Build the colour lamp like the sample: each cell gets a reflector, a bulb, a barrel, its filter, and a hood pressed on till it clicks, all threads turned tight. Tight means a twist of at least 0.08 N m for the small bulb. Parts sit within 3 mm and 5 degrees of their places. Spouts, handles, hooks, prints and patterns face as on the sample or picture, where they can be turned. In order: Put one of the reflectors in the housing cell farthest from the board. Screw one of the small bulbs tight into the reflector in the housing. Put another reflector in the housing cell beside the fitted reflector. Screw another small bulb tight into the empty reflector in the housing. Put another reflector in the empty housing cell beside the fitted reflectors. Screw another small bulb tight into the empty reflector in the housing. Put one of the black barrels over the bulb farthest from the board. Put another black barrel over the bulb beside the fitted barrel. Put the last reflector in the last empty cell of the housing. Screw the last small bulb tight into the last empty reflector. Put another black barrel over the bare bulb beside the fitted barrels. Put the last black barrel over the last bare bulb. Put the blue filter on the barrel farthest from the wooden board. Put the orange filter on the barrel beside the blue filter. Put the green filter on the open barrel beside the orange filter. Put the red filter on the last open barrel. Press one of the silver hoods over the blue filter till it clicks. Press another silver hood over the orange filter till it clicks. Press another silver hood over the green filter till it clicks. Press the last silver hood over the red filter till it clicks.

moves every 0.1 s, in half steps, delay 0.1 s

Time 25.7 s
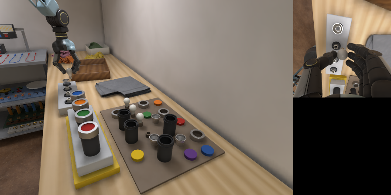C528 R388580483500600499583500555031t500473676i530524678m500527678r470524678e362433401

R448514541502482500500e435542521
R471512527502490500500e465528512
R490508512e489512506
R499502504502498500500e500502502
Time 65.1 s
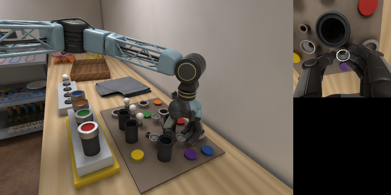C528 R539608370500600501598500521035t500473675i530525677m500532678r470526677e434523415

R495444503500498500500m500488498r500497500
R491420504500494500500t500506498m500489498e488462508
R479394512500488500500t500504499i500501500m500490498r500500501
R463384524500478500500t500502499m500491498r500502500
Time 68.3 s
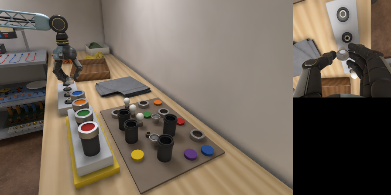C528 R395585468501600499403500476036t500471676i530525677m500531679r470526677e298503407

R451528534502468500500
R472524517502482500500t500505499m500493498
R491514506t500503499
Rt500502499i500501500m500494498r500501500
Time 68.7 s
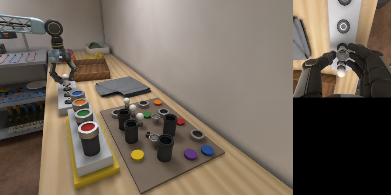C528 R385590474500600500410500456035t500471676i530525677m500531679r470525677e294506404

Rm500494499
Rt500502500i500502501m500495499r500502501
Rt500504499i500501500m500494498r500501500
Rt500505499i500499500m500493498r500499500
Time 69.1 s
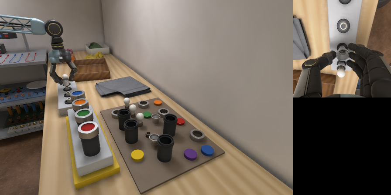C528 R385591474500600500410500457036t500470676i530526678m500530679r470527678e294506404

Ri500499500
Rm500494499r500499500
R500500500
R500506502t500504499m500495499r500501500
R499516506t500503499i500501500
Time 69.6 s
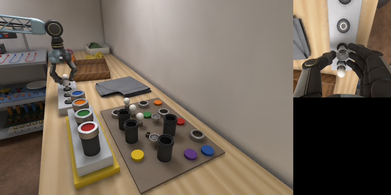C528 R385591474500600500410500457036t500471676i530525678m500530679r470526678e294506404

R499524506t500502499m500495499
R499528504r500501500
R502526500
R502524500t500504499i500499500m500494499r500499500
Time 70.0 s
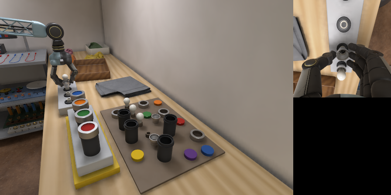C528 R385595475500600500410500457036t500470676i530526678m500530679r470527678e295508405

R500518500t500507499i500498500m500493499r500498500
R500514500t500507498m500492498
hold
Rt500504499m500493498
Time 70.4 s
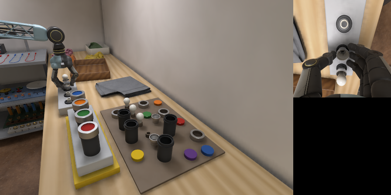C528 R385599475500600500410500457035t500472676i530525678m500531679r470525678e295510405

Rt500502500i500501500m500494499r500501500
hold
Rt500501500i500502500r500502500
Rm500495499
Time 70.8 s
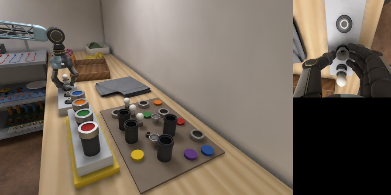C528 R385599475500600500410500457036t500471676i530525678m500530679r470526678e295510405

Rm500496499
Rt500501500i500499500m500499500r500499500
R500500500t500500499i500499500m500501500r500499500
Rt500499500i500501500r500501500
Rt500499500m500501500
Rt500499500i500502500m500501500r500502500
Rt500496500i500503500m500503500r500503500
Rt500493500i500507500m500506500r500507500
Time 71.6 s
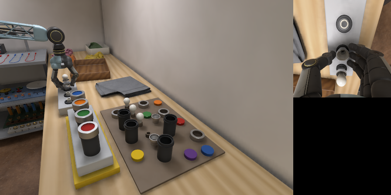C528 R385599475500600500410500457040t500469676i530527678m500532679r470528678e295510405

Rt500491499i500511500m500508499r500510500
Rt500491499i500511500m500508499r500510500
Rm500504499
Rt500496500m500501500
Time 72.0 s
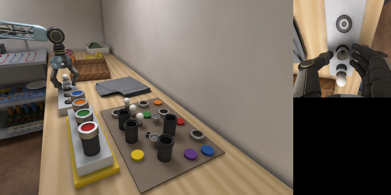C528 R385599475500600500410500457057t500460676i530538678m500541678r470538678e295510405

R502496498t500501500i500499500m500498500r500499500
R502486498500498500500i500499500m500499500r500499500
R507472495500496500500t500506500i500497500m500498500r500497500e500492500
R523452484500488500500t500500501i500500501m500500501r500500501
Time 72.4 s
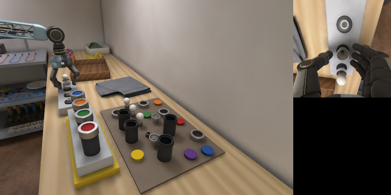C528 R385597475500600500410500456057t500459676i530539678m500540678r470539678e295510405

R546440470500478500500t500504500i500498500m500497500r500498500
R565444457500470500500t500498500i500500501m500498500r500500501
R574456451498464500500t500499500i500500499r500500499
R579470447498462500500i500501500r500501500e536482523
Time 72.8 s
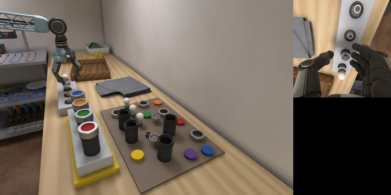C528 R395587468500600501419500442053t500461676i530538678m500538678r470538678e297504406

R581476446500460500500e536486523
R581484446500460500500e544488526
R581486446498460500500e544484526
R581494446498462500500e546488527
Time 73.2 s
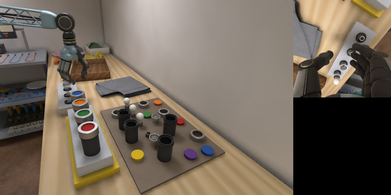C528 R412582457500600501439500421054t500460676i530538678m500538678r470538678e305500411

R581494446498462498500e552492528
R581496446500460498500e556496529
R581498446500460500500e558496529
R581500448498460500500
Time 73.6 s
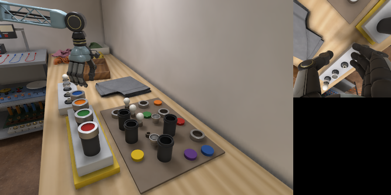C528 R428581446500600501463500407054t500460676i530539678m500538678r470539678e316497417

R581500448498460500500
R581502446500460500500e566494526
R582504444500462498500e567500524
R581504446500462498500e571502523
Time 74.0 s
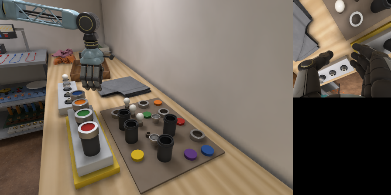C528 R445581435499600500491500400054t500460676i530539678m500538678r470539678e330496423

R579504447500460500500
R579506445500460500500
R581508446498460500500
R579508445498462498500e581506515
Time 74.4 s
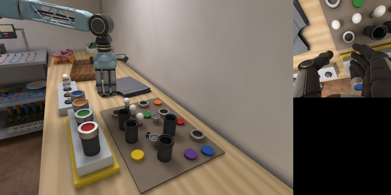C528 R462583423499600500519501402054t500460676i530539678m500538678r470539678e346495427

R581508446500462498500e583512513
R581512446500460498500
R581514446500460500500
R579518445500460500500
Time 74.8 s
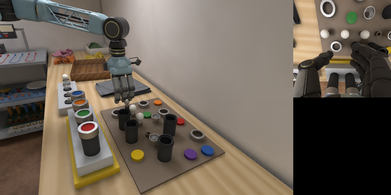C528 R478585412500600500546500411054t500460676i530539678m500538678r470539678e363496430

R579522447500462500500e587514502
R574532451500464498500e584526499
R565540457500468498500
R544540470500478498500
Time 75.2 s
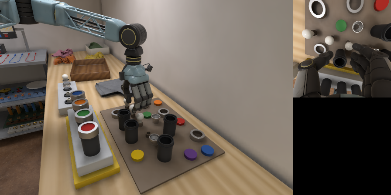C528 R494590402499600500568501427054t500460676i530539678m500538678r470539678e382498430

R521532484500490498500
R507516495
R500504500
R500500500498500500500
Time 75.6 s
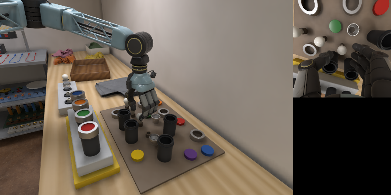C528 R498596399500600500573500432054t500460676i530539678m500538678r470539678e390501430

hold
hold
hold
R500510500t500502500i500498500m500498500r500498500
R500522502t500505500i500495500m500495500r500495500
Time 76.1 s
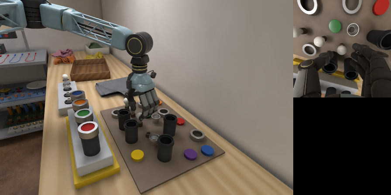C528 R498596399500600499574500432054t500460676i530539678m500538678r470539678e390502430

R502532502t500509500i500491500m500491500r500491500
R502530502t500511500i500489500m500489500r500489500
R500522500t500502500i500499500m500499500r500499500
R500514500t500505499i500497499m500497499r500497499e498514502
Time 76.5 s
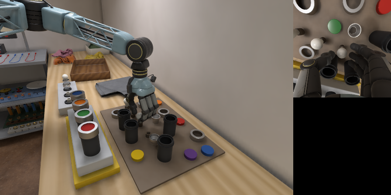C528 R499601399500600499574500432039t500468676i530531678m500530678r470531678e390504430

Rt500502500i500497500m500497500r500497500
Rt500501500i500499500m500499500r500499500
Rt500504499i500498500m500498500r500498500
Rt500507498i500497499m500497499r500497499
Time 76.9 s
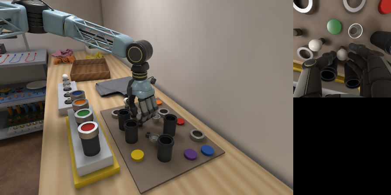C528 R499603399500600499574500432033t500471676i530528678m500527678r470528678e390506430

Rt500508498i500496499m500496499r500496499
Rm500495499
Ri500498500m500494499r500498500
Ri500498500m500493498r500498500
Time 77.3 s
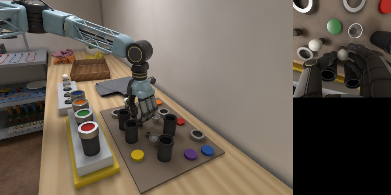C528 R499603399500600499574500432030t500474675i530525677m500528678r470525677e390506430

Rm500492498
R500488500
R498470500t500505499
R493442503502498500500
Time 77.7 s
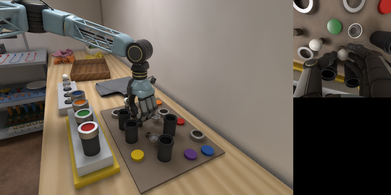C528 R499602399500600499574500432030t500474675i530523677m500528678r470523677e390506430

R488418508502496500500e480456498
R477402516500494500500
R461402525498490500500t500504499
R440412538498486500500m500493499
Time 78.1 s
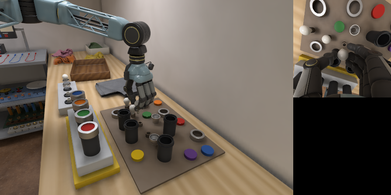C528 R495585401500600500576500435030t500475675i530523677m500528678r470523677e386497430

R426430547500482502500t500503499e418458495
R416454558500480502500e405474495
R410474561500478502500i500501500m500494498r500501500e402482492
R403490561500476502500t500502500e398490489
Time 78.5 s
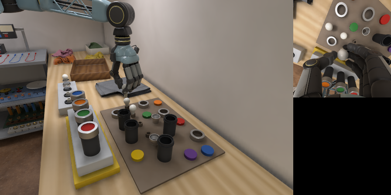C528 R480572412501600500583500445030t500474675i530523677m500528679r470523677e369488429

R403502561500476502500e399498487
R403510563500478500500m500493498e402498482
R403510563500478500500t500504499e406498479
R403510563500476502500m500494499e409502477
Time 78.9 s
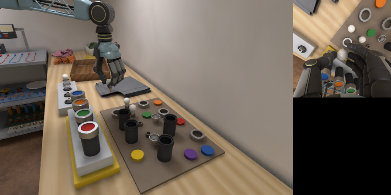C528 R460572425501600500591499459031t500473676i530524677m500527678r470524677e347487426

R403510563500476502500e413506476
R403512563500476502500e416504472
R403510561500476500500e420500469
R403510561502478500500e427504468
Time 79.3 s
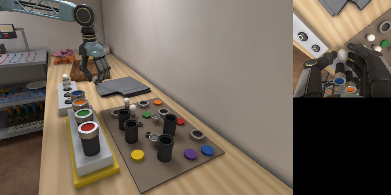C528 R440575438500600499597500476031t500473676i530524677m500527678r470524677e329488421

R405508564502478502500t500504499e427502466
R403510563500476502500m500495499e435504468
R403510563500476500500t500503499e437504466
R403512561502476500500e441506467
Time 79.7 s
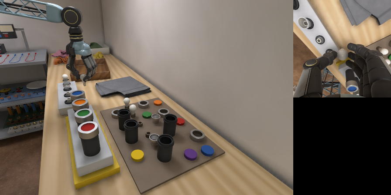C528 R420576451500600499600500492031t500473676i530524677m500527678r470524677e314489414

R403514561502478500500e447508468
R405514562500478502500e454506471
R405514562500478502500e460510474
R412514557502478502500e466510477
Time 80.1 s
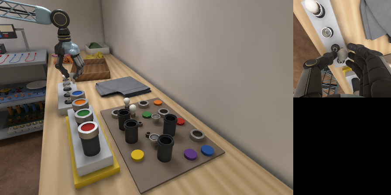C528 R400579464500600499600500508031t500473676i530524677m500527679r470524677e302490408

R422516551502480500500
R444516537502486500500
R465512524502492500500
R486506510
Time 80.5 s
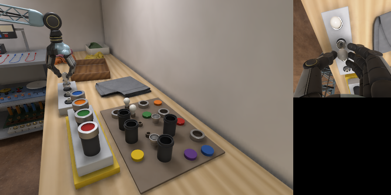C528 R386583473501600500598500521031t500473676i530524677m500527679r470524677e296493403

R495502503
hold
hold
hold
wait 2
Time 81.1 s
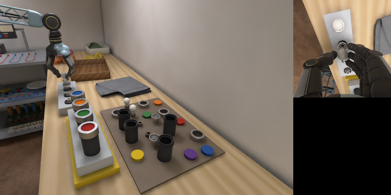C528 R384583474500600500598500521031t500473676i530524677m500527679r470524677e295493403

R502510500
R504518501
R504524501
R504524501
R502522498
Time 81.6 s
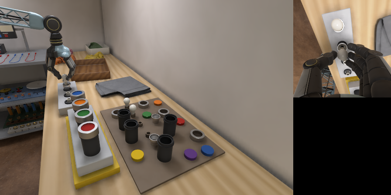C528 R385586474500600500598500521031t500473676i530524677m500527679r470524677e296494404

R500518500
R500514500e500512502
R500512500e500514502
R500510500
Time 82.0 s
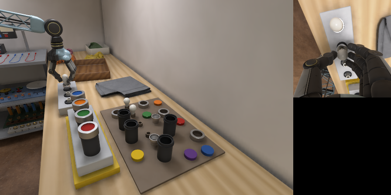C528 R385590474500600500598500521031t500473676i530524677m500527679r470524677e296497404

R500508498
R502506498t500504499
Rt500505499m500495499
hold
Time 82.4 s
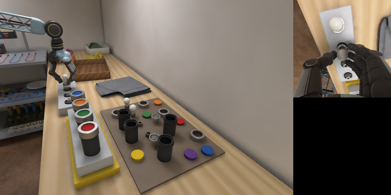C528 R385592474500600500598500521029t500473676i530524677m500526678r470524677e296498404

hold
R500500502500514500500t500507498i500498500m500495498r500499500
R500500502498534500500r500498500
R500500502500558500500t500507498
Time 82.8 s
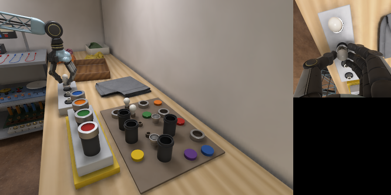C528 R385592474500600500599500515028t500474676i530523677m500526678r470523677e296498404

R502500502500576500500m500494499e500512502
R502500502500586500500i500499500
R502500502500588500500t500507498e500514502
R502500500500590500500r500499500
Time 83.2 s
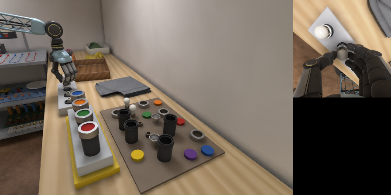C528 R384592474500600500593500463028t500474675i530522677m500526678r470522677e295500405

R504500501500590500500
R504500501500588500500e502508502
R504498501500588500500
R504500499500590500500e498512500
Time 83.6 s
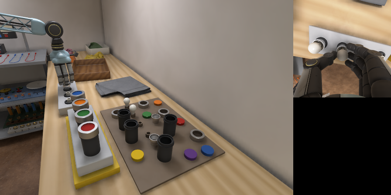C528 R384592475500600499554500416028t500474675i530521677m500525678r470521677e295501405

R504500499500590500500
R504498499500588498500m500494498
R505498497500588498500e498508500
R505500497500590500500
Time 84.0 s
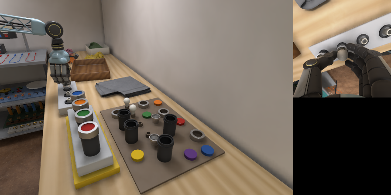C528 R385592475500600500494500400028t500474676i530521677m500525678r470521677e295503405

R505500497500590500500e502508502
R505498497500588500500
R503498494500588500500e498512500
R503498494500590500500
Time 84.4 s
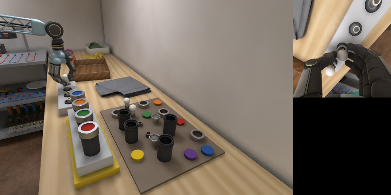C528 R385592475500600500437500422028t500474676i530521677m500525678r470521677e295504405

R503498494500590500500
R503498496500588500500e500504500
R501498496500588500500
R501498496500588500500
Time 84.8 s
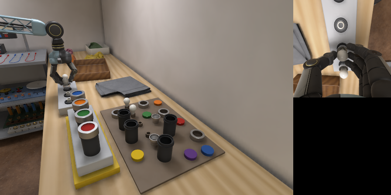C528 R385592475500600500403500474028t500474676i530521677m500526678r470521677e295506405

R501498496500590500500e498508500
R501498496500590500500
R499498496500588500500
R499498496500588500500e496506497
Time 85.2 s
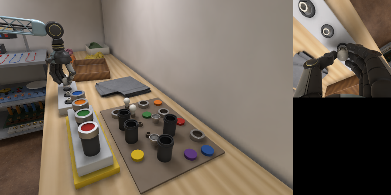C528 R385592475500600500407500536028t500475676i530521677m500526678r470521677e295507405

R498498498500588500500m500493498
R498496498500588500500t500505499
R498496498500590500500e496502497
R498496498500590500500
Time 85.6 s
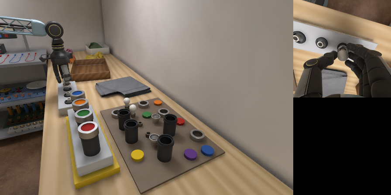C528 R385592474500600500445500584028t500475676i530521677m500527678r470521677e294508404

R498496500500588500500t500504499m500494499r500501500
R498496500502586500500t500503499i500501500e500502500
R498498500502586500500t500502499
R498498500500588500500i500502500m500495498r500502500e500504500
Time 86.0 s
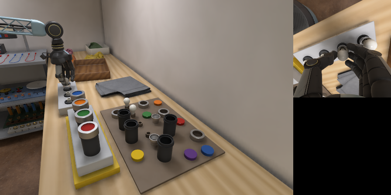C528 R385592474500600500505500600029t500474676i530521677m500527679r470522677e294508404

R500498500500588500500t500502500
R500498500500588500500t500503499m500494498r500501500e500502500
R498496500500586500500t500506498i500499500m500493498r500499500
R498496500500562500500t500507498i500498500r500498500
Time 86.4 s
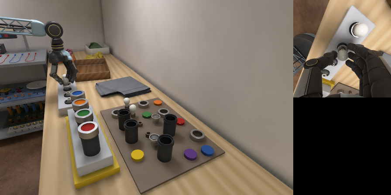C528 R385592474500600500563500578029t500474676i530523677m500526678r470523677e294509404

Rt500507498m500492498
R500496500502506500500
Rt500505498m500493498
Rt500503499i500501500m500494498r500501500
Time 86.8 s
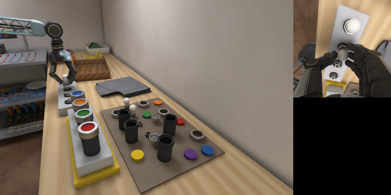C528 R385592474500600500577500564028t500475676i530521677m500527679r470521677e294509404

Rt500502499
Rt500501499m500497499
Rt500501500i500499500m500500501r500499500
R502498500498498500500t500501500i500499500m500501500r500499500
R502498500t500500499i500501500r500501500
R502500500500496500500t500499500i500502500m500501499r500502500
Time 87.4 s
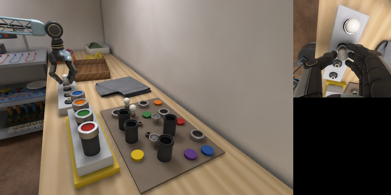C528 R385592474500600499576500564031t500473676i530521677m500528679r470521677e294508404

R502498500500494500500m500502500e500504500
R500498500500486500500t500495500i500505500m500505500r500505500e500504500
R500500500500474500500t500494500i500506501m500504500r500506501
R500500498500454500500i500506501m500501500r500506501
